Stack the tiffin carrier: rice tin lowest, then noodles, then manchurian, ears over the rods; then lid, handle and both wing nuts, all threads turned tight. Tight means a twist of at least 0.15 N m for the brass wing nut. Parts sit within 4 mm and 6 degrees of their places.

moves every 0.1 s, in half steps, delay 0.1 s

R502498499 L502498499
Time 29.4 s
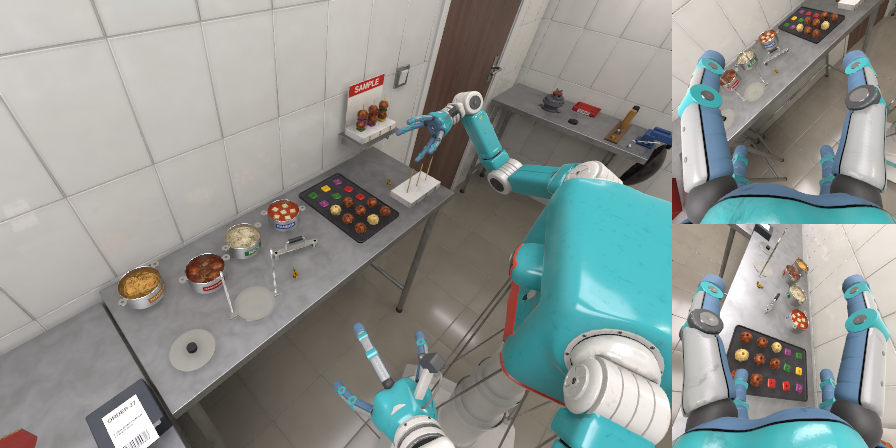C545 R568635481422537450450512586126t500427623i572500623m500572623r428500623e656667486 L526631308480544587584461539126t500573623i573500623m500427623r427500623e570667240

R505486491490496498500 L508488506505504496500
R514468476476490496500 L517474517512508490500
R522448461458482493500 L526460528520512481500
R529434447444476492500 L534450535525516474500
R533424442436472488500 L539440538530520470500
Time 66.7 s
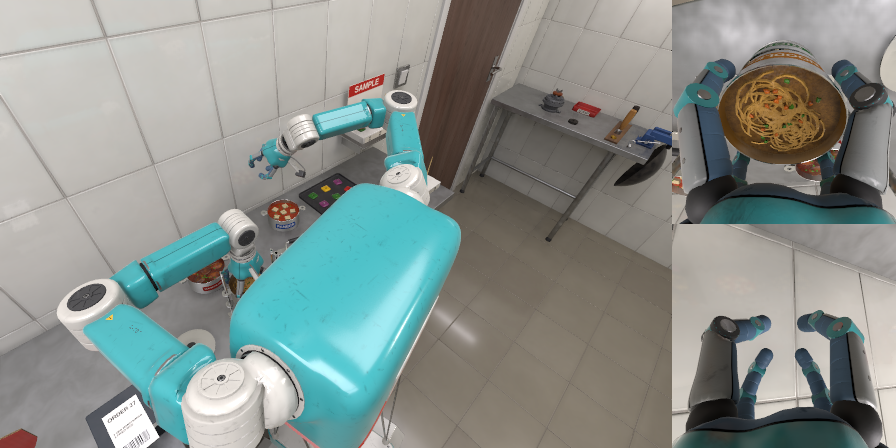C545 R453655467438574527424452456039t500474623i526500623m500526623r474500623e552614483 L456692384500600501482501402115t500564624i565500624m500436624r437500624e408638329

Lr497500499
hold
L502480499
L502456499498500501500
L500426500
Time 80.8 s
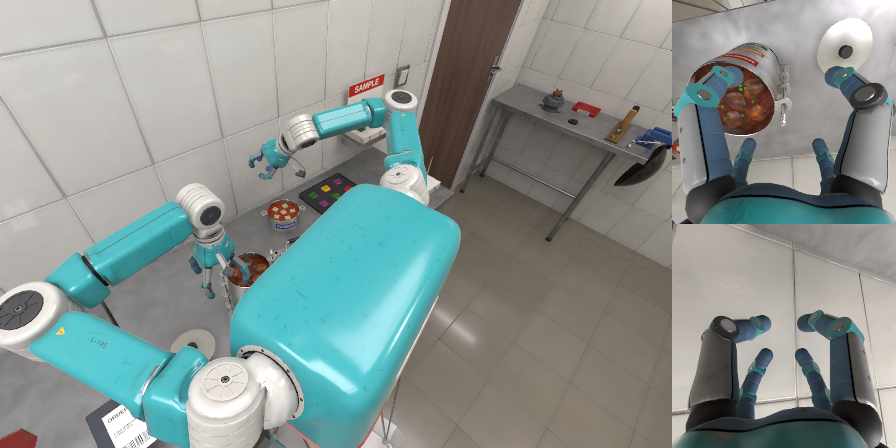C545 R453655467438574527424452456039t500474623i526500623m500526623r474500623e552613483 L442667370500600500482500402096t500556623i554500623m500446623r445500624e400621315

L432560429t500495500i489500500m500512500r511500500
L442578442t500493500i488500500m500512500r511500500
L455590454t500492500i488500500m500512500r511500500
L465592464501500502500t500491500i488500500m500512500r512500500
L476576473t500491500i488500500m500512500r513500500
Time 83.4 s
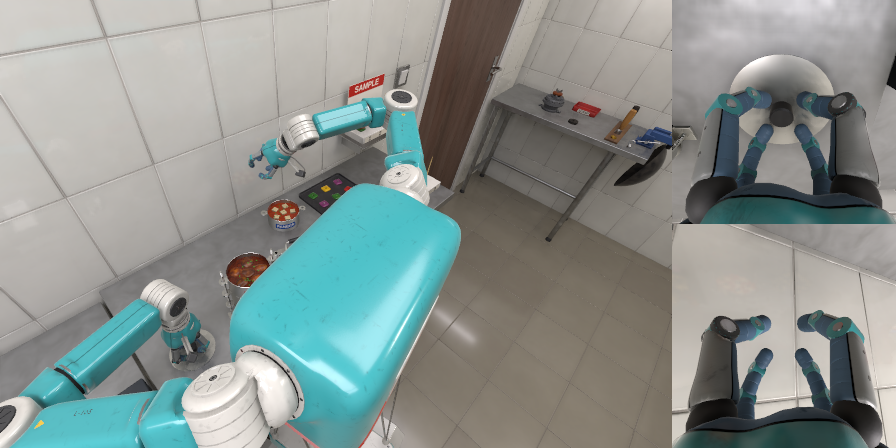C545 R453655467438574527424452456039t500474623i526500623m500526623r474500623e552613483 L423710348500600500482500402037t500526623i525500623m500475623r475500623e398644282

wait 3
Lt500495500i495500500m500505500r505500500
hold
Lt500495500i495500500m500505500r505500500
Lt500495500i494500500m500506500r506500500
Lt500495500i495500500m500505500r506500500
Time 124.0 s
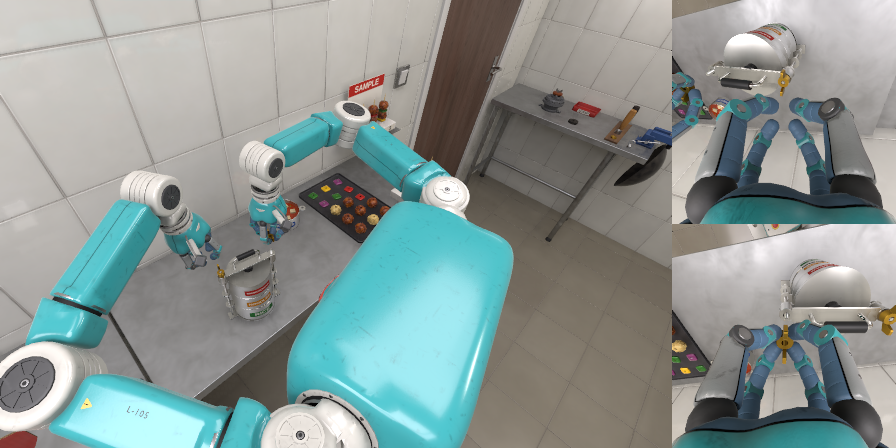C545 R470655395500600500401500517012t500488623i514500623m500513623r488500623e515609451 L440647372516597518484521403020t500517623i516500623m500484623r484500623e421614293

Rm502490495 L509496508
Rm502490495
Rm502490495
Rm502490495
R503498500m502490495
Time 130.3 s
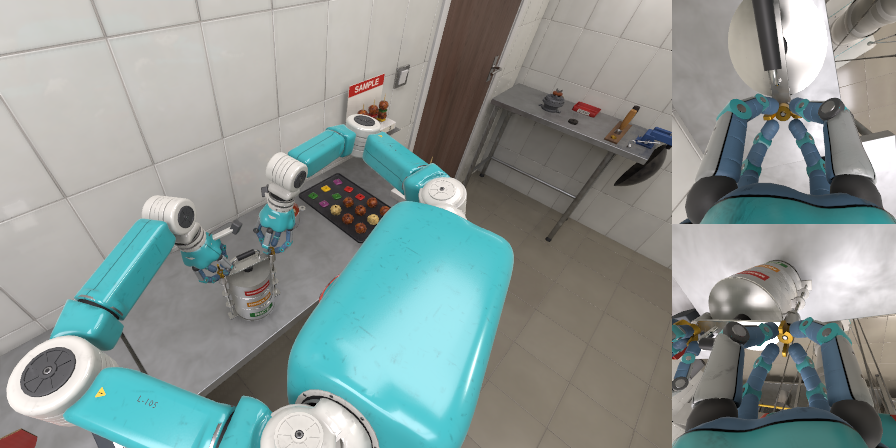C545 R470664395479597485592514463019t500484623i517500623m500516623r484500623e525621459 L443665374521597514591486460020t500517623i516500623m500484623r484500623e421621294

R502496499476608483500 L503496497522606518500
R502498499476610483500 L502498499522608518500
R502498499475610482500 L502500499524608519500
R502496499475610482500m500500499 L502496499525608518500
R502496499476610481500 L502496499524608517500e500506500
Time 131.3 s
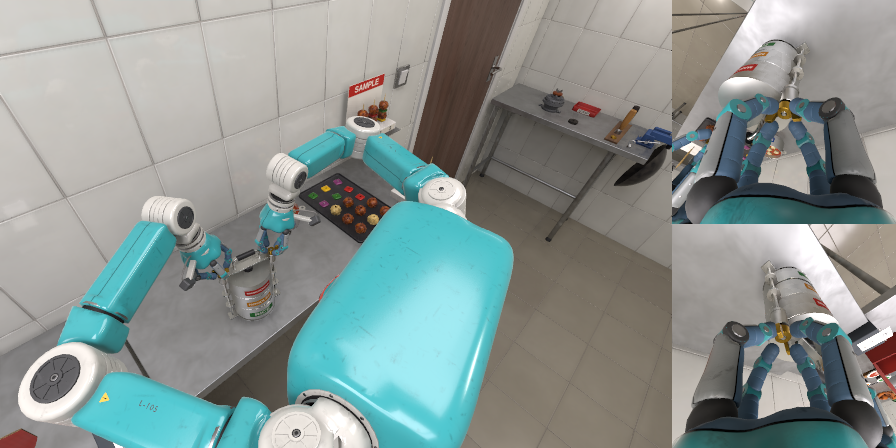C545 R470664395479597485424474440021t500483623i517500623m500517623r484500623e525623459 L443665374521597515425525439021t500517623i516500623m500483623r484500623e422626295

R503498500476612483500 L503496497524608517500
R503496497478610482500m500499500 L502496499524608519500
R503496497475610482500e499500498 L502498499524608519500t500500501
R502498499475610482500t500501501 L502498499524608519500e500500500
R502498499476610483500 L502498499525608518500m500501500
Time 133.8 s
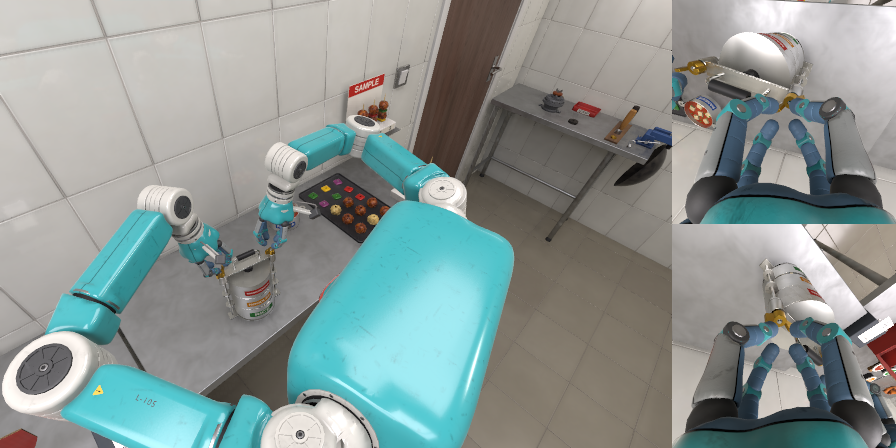C545 R470658395479597485435475429020t500483623i517500623m500516623r484500623e524622459 L443659374520597515519511402020t500517623i516500623m500483623r484500623e422617295

R502496499525384521500 L502498499476384481500
R503496497525384518500 L503496497475384479500
R503498497525386518500 L504496499475386479500
R502498499525386518500 L502498499475386482500
R502498499525386518500e501494502 L500498500475386482500e502478496
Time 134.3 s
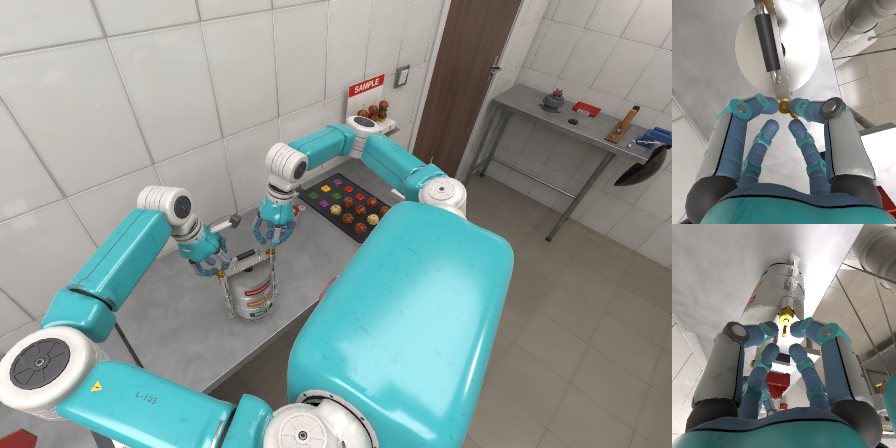C545 R470658394479597485537494407020t500483623i517500623m500516623r484500623e524622459 L443659374521597515594484472020t500517623i516500623m500483623r484500623e422613294

R502496499525386518500 L502496499478394482500
R502496499526384520500 L502496499485432489500
R502498499524392519500
R502498499515432511500
hold
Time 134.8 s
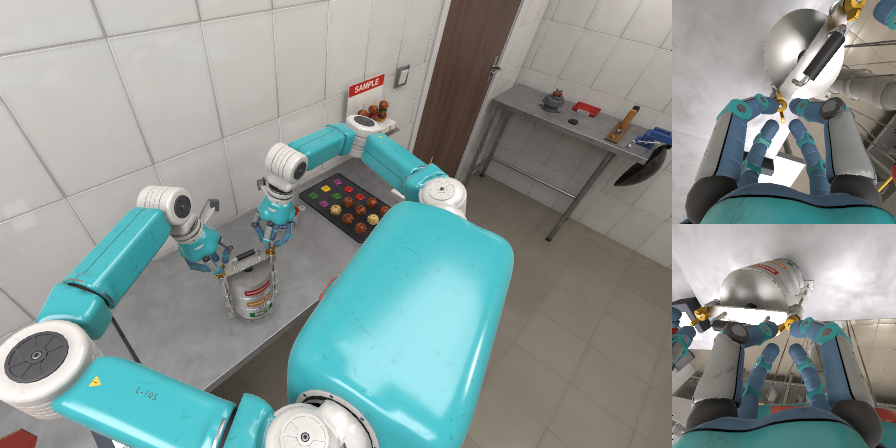C545 R470658394478597485597520488020t500483623i517500623m500516623r484500623e524621459 L443659374521597515586475545020t500517623i516500623m500483623r484500623e422609294

hold
hold
hold
R503524500500504500500 L502522499501502502500
R503546500496512498500 L503544497503512503500
R503534500488548492500 L502532499509548508500
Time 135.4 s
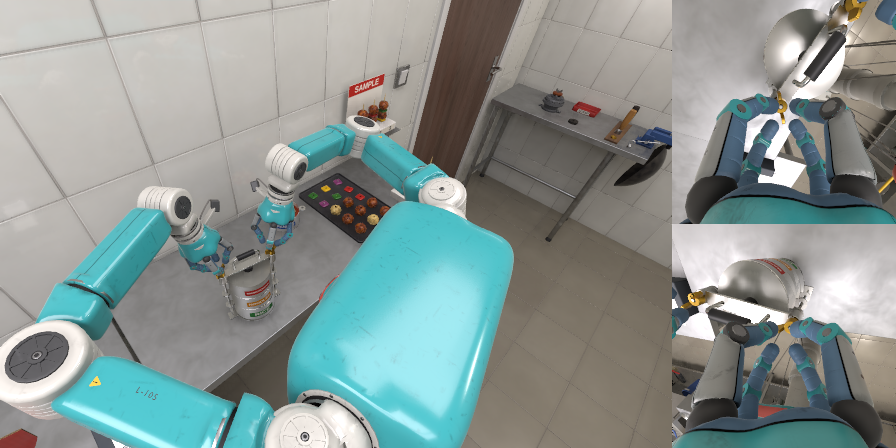C545 R470660395478597485598521498020t500483623i517500623m500516623r484500623e525623459 L443661374521597515586475544020t500517623i516500623m500483623r484500623e422611294

R502508499483586486500 L502508499520586515500
R502498499478606482500 L502498499525606518500
R502498499475614482500 L500498497525612518500e499512498
R503498500475616482500 L502496499524616519500
R502496499476614481500i499500500 L503496500525616521500
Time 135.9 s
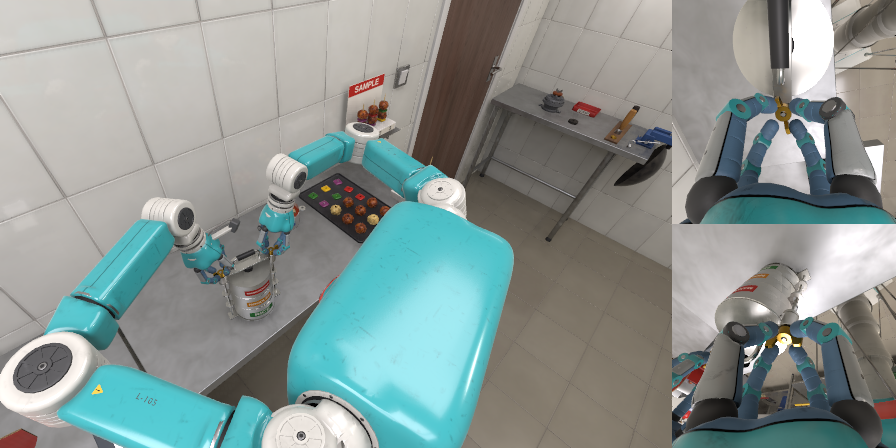C545 R470665395479597485569504428020t500483623i517500624m500516623r483500623e525627459 L443666374521597515593485467020t500517623i517500623m500483623r483500623e421616294

R502496499476614481500 L504498499526614520500
R502498499475616482500 L503498497525616518500
R503498500475616482500i499500499 L503496497524616519500e498506501
R503498500476616481500 L502498499525614521500
R502498499476616481500 L500496497525614521500
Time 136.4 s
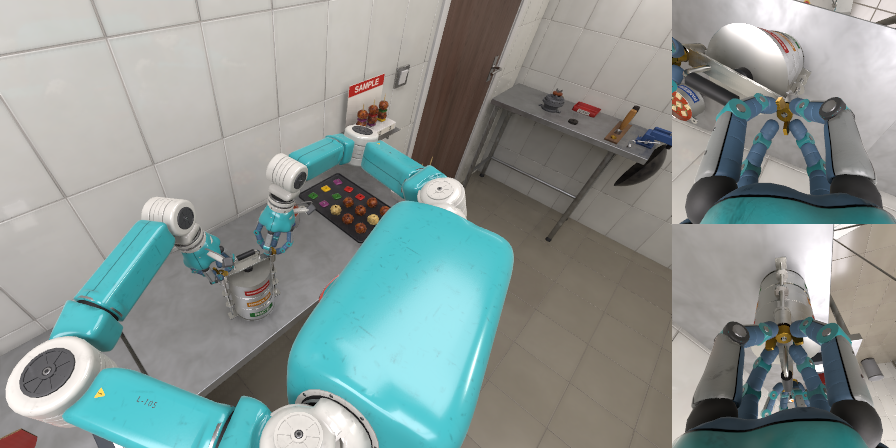C545 R470664395479597485468478408020t500483623i517500624m500516623r483500623e525629459 L443666374521597515514512402020t500517623i517500623m500483623r483500623e421620294

R502498499475614482500e499500498 L500498497525616521500
R502498499475614482500 L502498499525616518500i499500499e500508500
R502496499475616482500 L502498499525614518500
R502496499475616482500 L502496499526614520500
R502498499475614482500 L502498499525616521500
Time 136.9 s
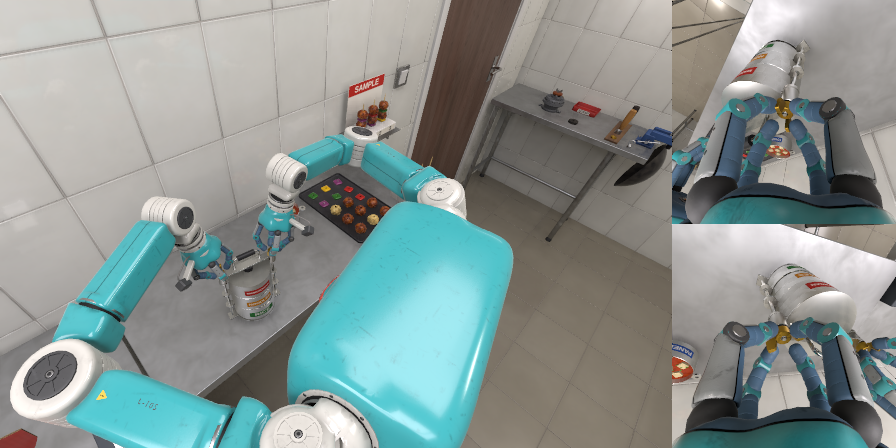C545 R470664395479597485403478492020t500483623i517500623m500516623r483500623e524629458 L443665374521597515419526447020t500517623i517500623m500483623r483500623e421623294

R502498499476614481500r501500500 L502498499525616521500i499500500
R502496499476616481500 L502498499525614518500e500502500
R502496499476616483500 L502498499525614518500
R502498499476616483500i499500500 L502496499526614520500
R503498500475616482500 L504496499525616521500
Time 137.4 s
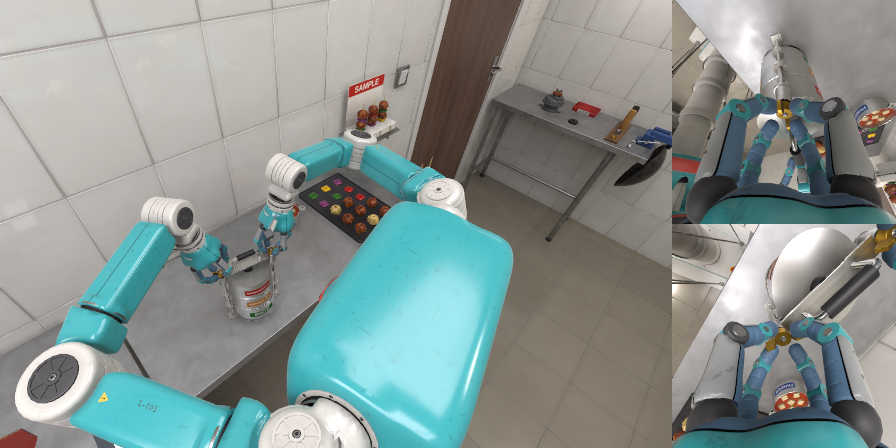C545 R470664395479597485448502585020t500483623i517500623m500516623r483500624e524632458 L443666374521597515415510552020t500517623i516500623m500483623r482500624e422625295

R502494499478608482500 L503492497524608519500r502500499
R502474499485566489500 L502472499515566511500i501500500
R502454499496516498500i499500500 L503456497504516502500
R502464499509456508500 L504464499492456494500
R503486497520408515500 L502486499480410485500r499500500e499478498
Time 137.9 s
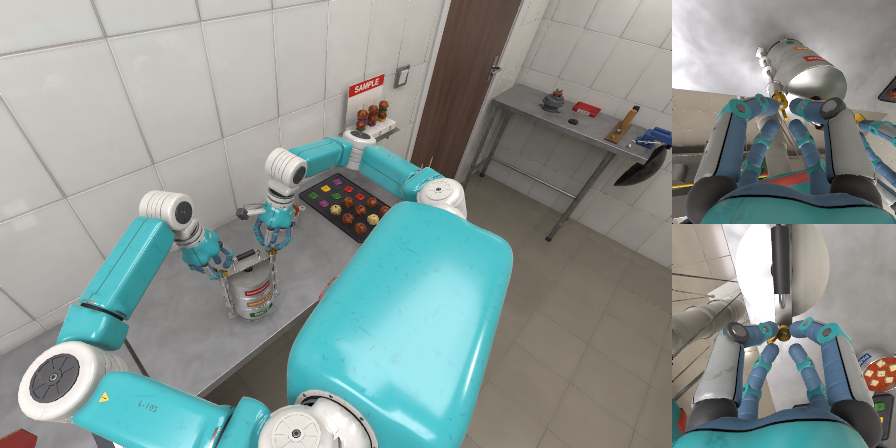C545 R470660395479597485517519597020t500483623i517500623m500516623r483500623e523631457 L443661374521597515470492595020t500517623i516500623m500483623r484500623e422624295

R502496499525390518500 L500496500476390481500r499500500
R503498500525386518500 L500496500476386481500
R502496499525384518500 L502496499474384480500
R502498499524384519500 L503498497474384480500
R502498499524384519500 L502498499475386482500
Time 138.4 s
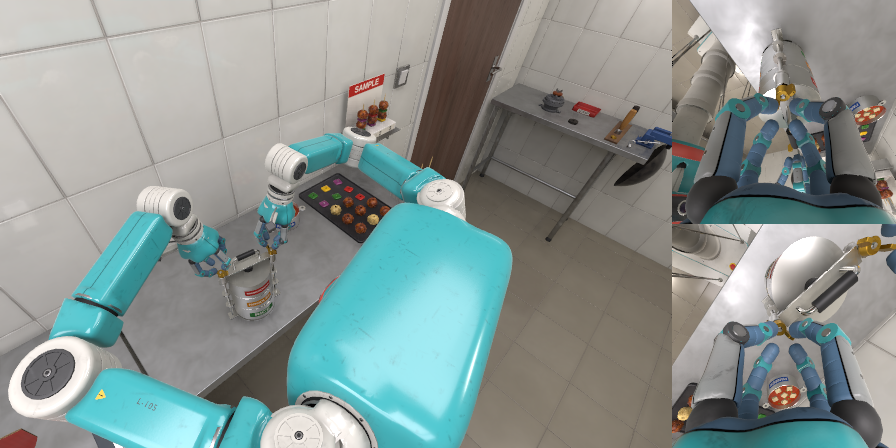C545 R470658395479597485427494568020t500483623i516500623m500516623r484500623e523629457 L443659374521597515405516528020t500517623i517500623m500483623r483500623e422620295

R502498499525386518500 L502498499475386482500e500486500
R502496499525386518500 L502498499476384481500
R502498499525386518500 L502496499476386481500
R503500500525386518500 L502498499475386479500e500484497
R503496500525384518500 L503496500474384480500
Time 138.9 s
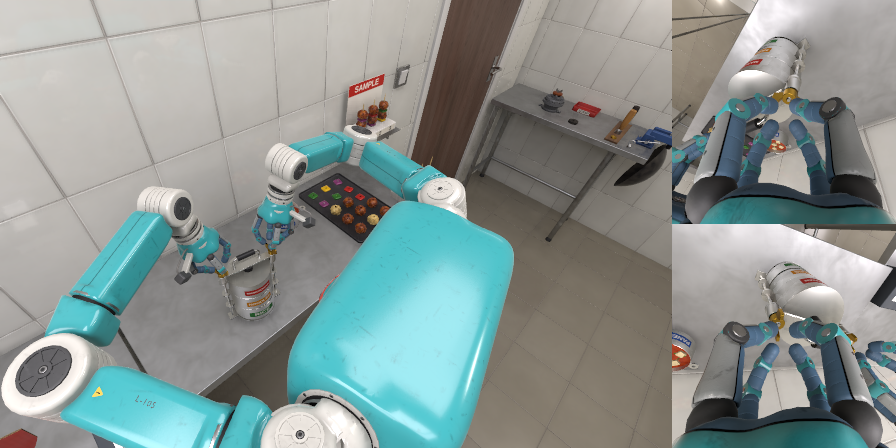C545 R470658395479597485410475465020t500483623i516500623m500516623r484500623e523628458 L443659374521597515437525427020t500517623i517500623m500483623r483500623e421618294

R502496499525384518500 L502498499475384482500
R502496499525386518500 L502496499476386481500
R502498499525386518500 L502498499476386481500
R502498499524384519500 L502498499475386482500e502482499
R502496499524384519500 L503496500474386480500
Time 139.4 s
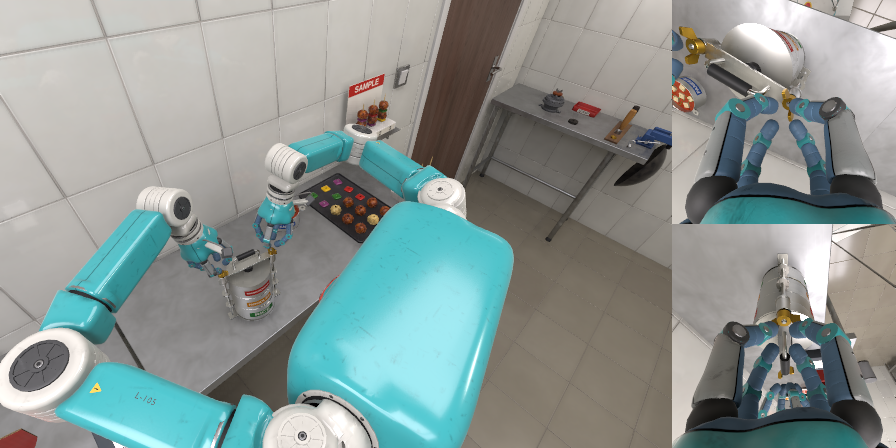C545 R470658395479597485494484402020t500483623i516500623m500516623r484500623e523627458 L443659374521597515540506408020t500517623i517500623m500483623r483500623e422614294

R503496497525386518500 L502496499475386479500
R503498497525384518500 L502498499476384481500e502480496
R502498499525384518500 L502496499475384482500
R503498500524386519500 L504496499475386482500
R502498499522394518500 L502498499478394482500e503480497
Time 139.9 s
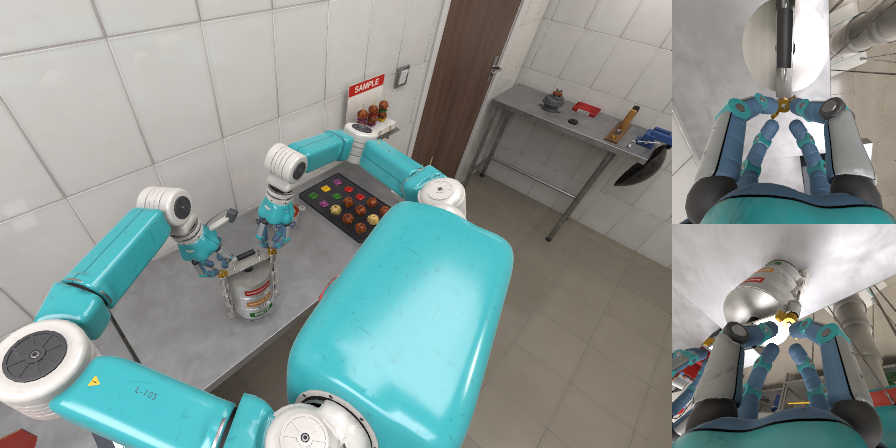C545 R470658395479597485586510449020t500483623i516500623m500516623r484500623e523626458 L443659374521597515598480494020t500517623i517500623m500483623r483500623e422608294

R502498499515432511500 L502498499485432489500
hold
hold
R502496499500500500500
hold
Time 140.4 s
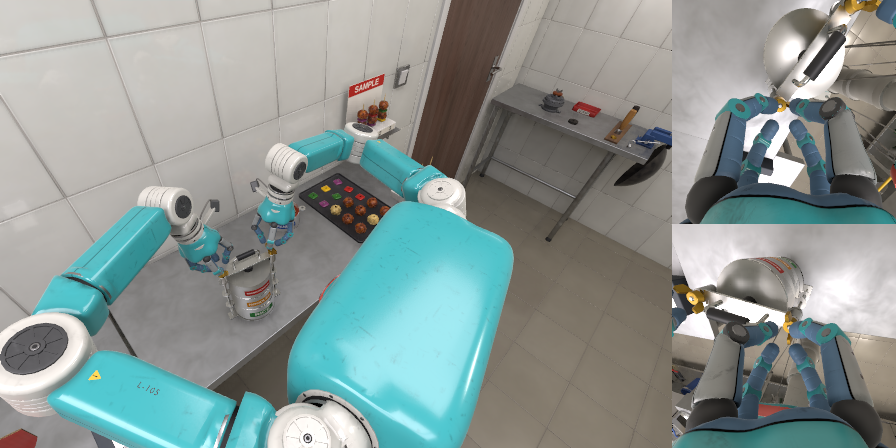C545 R470658395479597485598521499020t500483623i516500623m500516623r484500623e524626458 L443659374521597515586475545020t500517623i517500623m500483623r483500623e423605294

R502498499
hold
R502512499500502500500 L502510499
R502534499500506500500 L502534499501504502500
R502538499495530497500 L502538499507530505500
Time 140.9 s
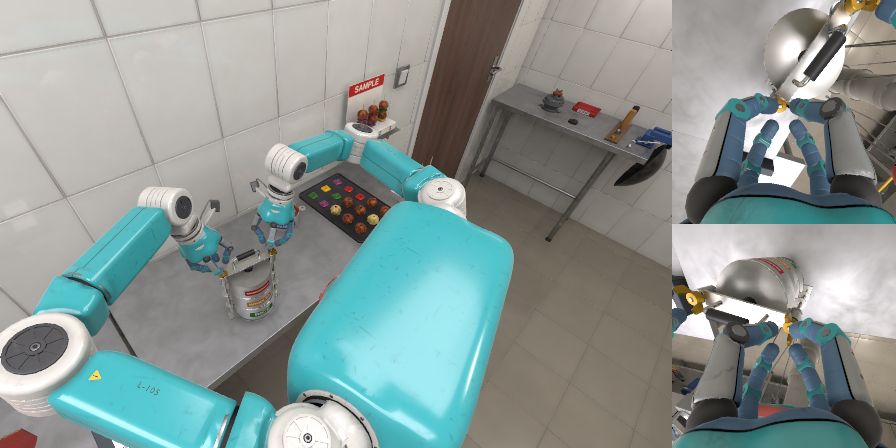C545 R470659395479597485598521499020t500483623i516500623m500516623r484500623e524627458 L443660374521597515586475545020t500517623i517500623m500483623r483500623e423606294

R502518499485570489500 L502518499516570510500
R503502497479598484500 L502502499523598515500
R503496497476610483500t500501500 L502498499524610519500e498516501
R502498499476614483500 L502498499525614521500
R502498499475616482500 L502498499526616520500
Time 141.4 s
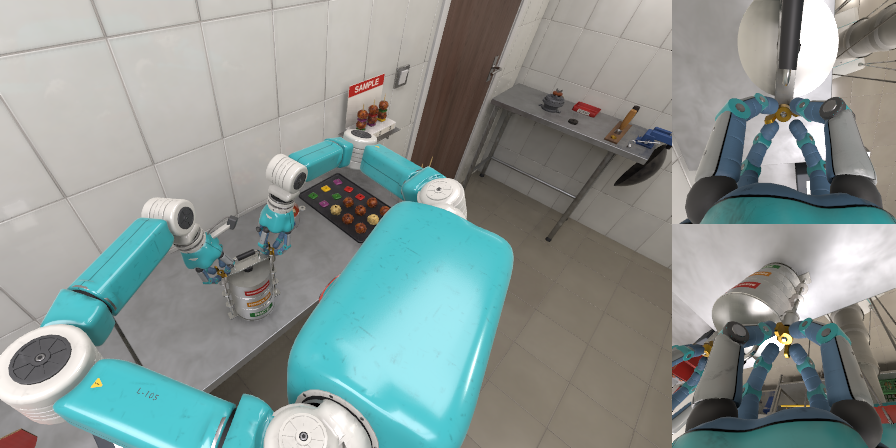C545 R470665395479597485577507436021t500483624i516500623m500517623r484500623e524631458 L443666374521597515596482478021t500517623i517500623m500483623r483500623e422612294

R502496499475616482500t500501499 L500498497525614518500t500499500e498514501
R502496499475616482500m500500501 L500496497526614520500t500499501m500501500
R502498499475614482500 L502498499526614520500
R502498499475614482500m500499500 L502498499525614521500
R502498499475616482500 L502498499525616521500e501512504
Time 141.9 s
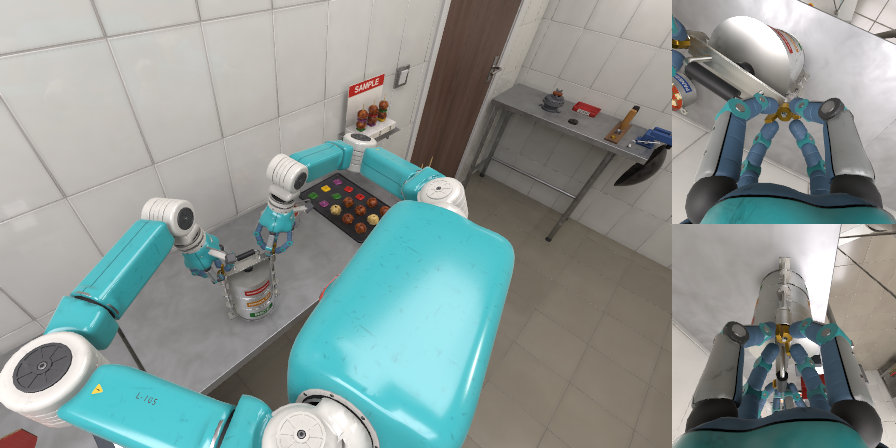C545 R470665395479597485478481404021t500483623i516500623m500517624r484500623e524634457 L443666374521596515525510404020t500517624i517500623m500483623r483500623e421617294

R502498499475616482500 L503498500526616520500
R502496499475614482500 L502496499526614520500
R502498499475616482500 L502496499525616521500t500500499
R502498499475616482500t500501500m500499499 L502496499525616521500e500506503
R502496499475616482500 L503498497525614518500
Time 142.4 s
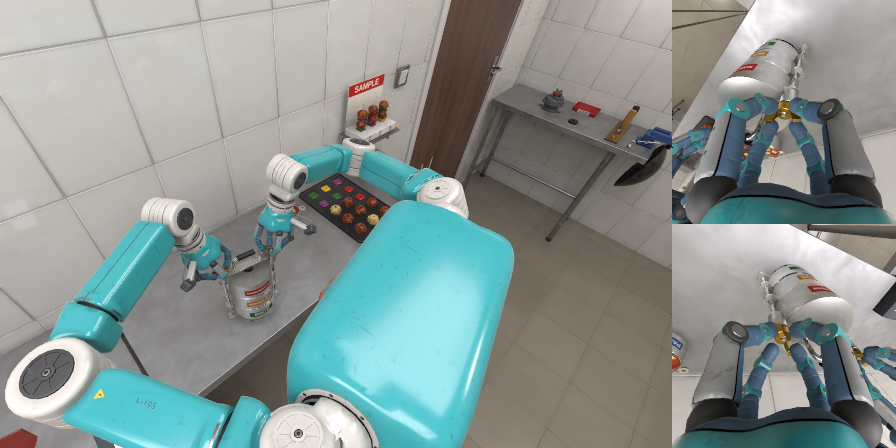C545 R470665395479597485405476481021t500483623i516500623m500517624r484500623e524637456 L443666374521597515425526439020t500516624i517500623m500483624r483500623e421621294

R502496499475616482500 L503496497525614518500
R502496499476614483500 L502496499525614521500m500502499e501506504
R503498497476614483500m500499500 L502498499525616521500
R503498497475614482500e503486503 L503498497526616520500
R502498499475616482500 L500498497526614520500
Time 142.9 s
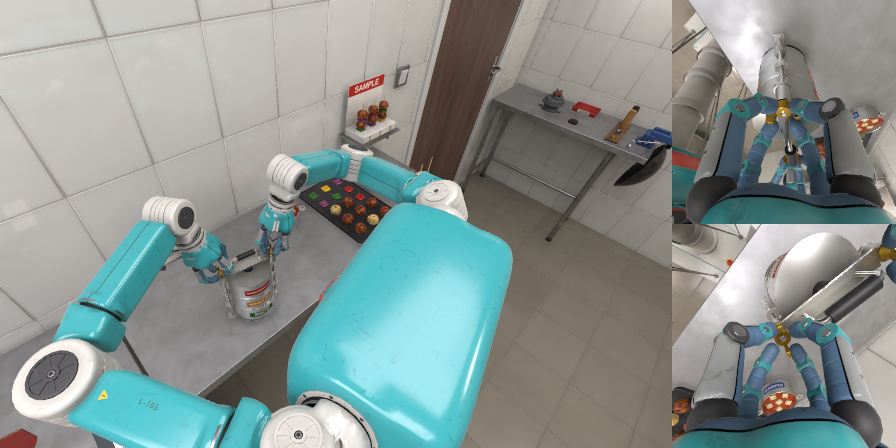C545 R470665395478597486439498579020t500484623i516500623m500517623r484500623e522641455 L443666374521597515411513543020t500517623i517500623m500483623r483500623e421623295

R503496500475616482500 L500498497526614520500
R502484499480588485500 L502486499520590515500
R502462499489542493500 L502462499509544508500
R502458499503486503500 L502456499497486497500e500468503
R504476499517430512500t500499500 L502474499485428489500m500499500
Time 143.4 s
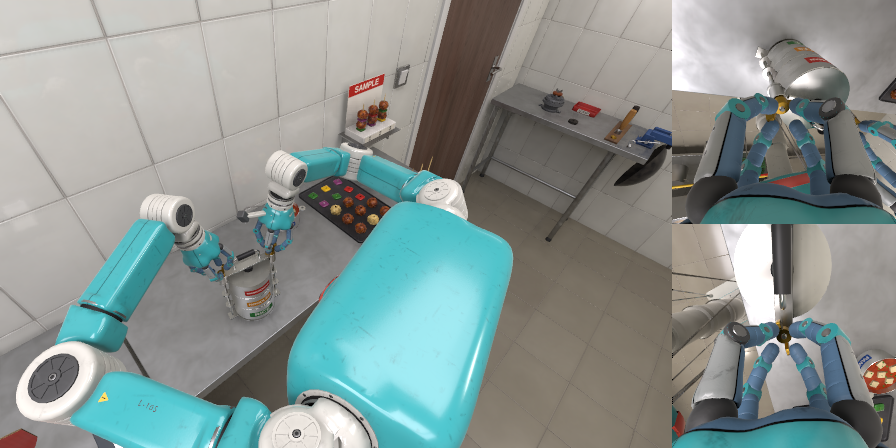C545 R470661395479597485518519596019t500484623i516500623m500517623r484500623e522639455 L443662374521597515473491596019t500517623i517500623m500484623r483500623e422624295

R502492499524396517500 L502492499476396483500m500499500
R499496498525386518500m500501500 L503498500474386480500
R500498500524386517500 L503498500475386479500
R503498500524386517500 L502496499476386481500e499486496
R503498497525384518500 L502496499475386482500
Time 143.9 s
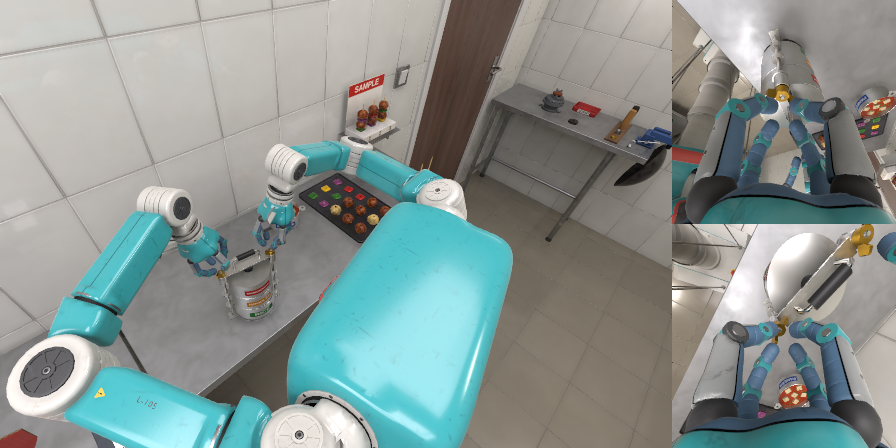C545 R470658395479597486435497576020t500483623i516500623m500517623r484500623e521635456 L443659374521596515409514538020t500517623i517500623m500484623r483500623e422619295

R502498499525384518500 L502498499474386480500
R502498499525386518500 L502498499474384480500
R502496499525386518500 L502496499475384482500e500482497
R502496499525384518500 L502498499475386482500
R502498499525384518500 L502498499475386479500
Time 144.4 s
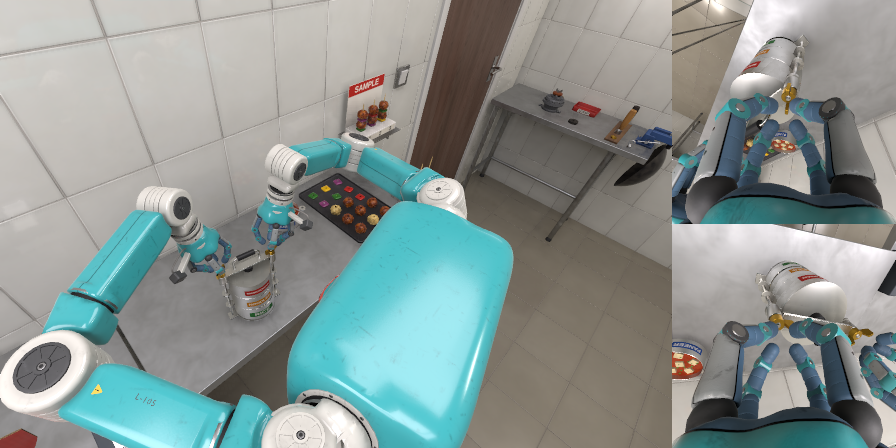C545 R470658395479597486406476476021t500483623i516500623m500517623r484500623e522632456 L443659374521597515429526434020t500517623i517500623m500484623r483500623e422615294

R502498499525386518500 L502498499475386479500e502482499
R502498499525386518500 L502496499474384480500
R503496500525384518500 L502496499475384482500
R503496500525384518500 L503498500475386482500
R502498499525384518500 L502496499475386479500e503476497
